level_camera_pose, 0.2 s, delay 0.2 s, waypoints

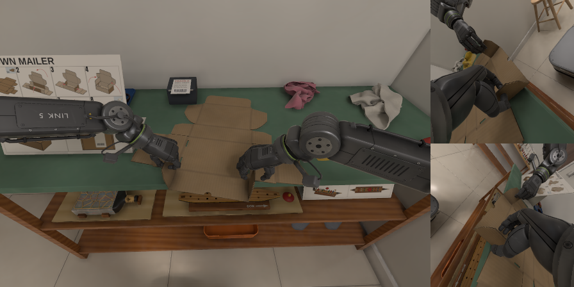R 103 427 298, 2 99 14, -99 0 17, 33, tips 13 17 104, 17 62 105, 3 62 105, -11 63 102, -23 65 92. L -129 447 343, 2 99 14, -99 0 15, 0, tips 15 -29 91, 17 -42 91, 5 -38 52, -9 -36 47, -18 -35 43. Base. Head -2 45. Camera 489, 0 71 70, 100 0 0
R526607325502599514401500517033t500500500i500500500m500500500r500500500l500500500 L468612336502599514401500515000t500500500i500500500m500500500r500500500l500500500 B500500500 E500500

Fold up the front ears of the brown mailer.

R526607325502599513401500517025t500504500i500496500m500495500r500495500l500495500 L468612336502599514401500515001t502490495i501508495l501501500
